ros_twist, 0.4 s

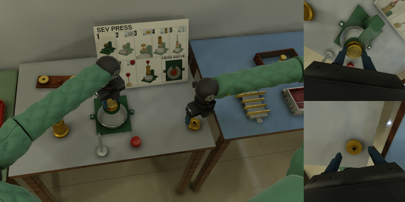R 543 -260 60, 0 0 -100, -4 -100 0, 80. L 745 39 130, 0 0 -100, 10 -99 0, 45. Camera 139 275 1085, 46 -33 -82, -51 -86 6

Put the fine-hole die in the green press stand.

right_twist: {linear: {x: -0.001, y: 0.000, z: 0.000}, angular: {x: 0.00, y: 0.00, z: 0.00}}
right_gripper: {position: 0.080}
left_twist: {linear: {x: 0.003, y: 0.001, z: 0.000}, angular: {x: 0.00, y: 0.00, z: 0.00}}
left_gripper: {position: 0.035}
